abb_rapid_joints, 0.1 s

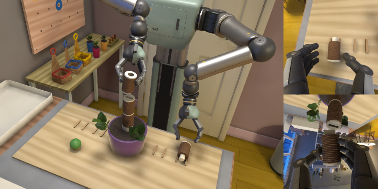R joints 119 20 -103 119 -71 -31 77, 598 -3 365, 78 17 -60, -31 94 -14, 41, tips 0 -29 144, 23 26 146, 0 30 146, -23 28 146. L joints 97 42 -124 122 -66 -48 -104, 534 264 98, 57 20 -80, 4 -97 -22, 65, tips 0 42 144, 23 -40 146, 0 -41 146, -23 -40 146. Torso joints 789. Base. Camera 1365 311 901, -77 -26 -59, -36 93 6
T_ROB_R: MoveAbsJ [118.9,20.1,-103.4,119.5,-71.3,-31.3,77.2], vmax, fine, tool0;
T_ROB_R: g_MoveTo 41.2;
T_ROB_R: Set_thumb [0.0,-28.8,144.0];
T_ROB_R: Set_index [23.0,26.4,145.8];
T_ROB_R: Set_middle [0.0,30.2,146.4];
T_ROB_R: Set_ring [-23.0,27.6,146.1];
T_ROB_L: MoveAbsJ [96.7,42.3,-124.3,121.9,-66.3,-47.9,-104.1], vmax, fine, tool0;
T_ROB_L: g_MoveTo 65.3;
T_ROB_L: Set_thumb [0.0,42.3,144.4];
T_ROB_L: Set_index [23.0,-40.4,146.2];
T_ROB_L: Set_middle [0.0,-40.7,146.4];
T_ROB_L: Set_ring [-23.0,-40.4,146.4];
Set_torso [788.9];
Set_base [0.0,0.0,0.0];

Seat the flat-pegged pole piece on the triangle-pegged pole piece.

T_ROB_R: MoveAbsJ [121.5,16.6,-106.5,118.6,-71.1,-31.4,91.1], vmax, fine, tool0;
T_ROB_R: g_MoveTo 26.7;
T_ROB_R: Set_thumb [0.0,-6.1,136.1];
T_ROB_R: Set_index [23.0,15.4,142.8];
T_ROB_R: Set_middle [0.0,13.7,142.5];
T_ROB_R: Set_ring [-23.0,15.1,143.1];
T_ROB_L: MoveAbsJ [96.8,42.0,-124.4,122.0,-66.8,-48.2,-104.0], vmax, fine, tool0;
T_ROB_L: g_MoveTo 65.8;
T_ROB_L: Set_thumb [0.0,42.7,144.4];
T_ROB_L: Set_index [23.0,-40.7,146.3];
T_ROB_L: Set_middle [0.0,-41.3,146.4];
T_ROB_L: Set_ring [-23.0,-40.4,146.5];
Set_torso [787.9];
Set_base [-0.1,0.1,0.0];
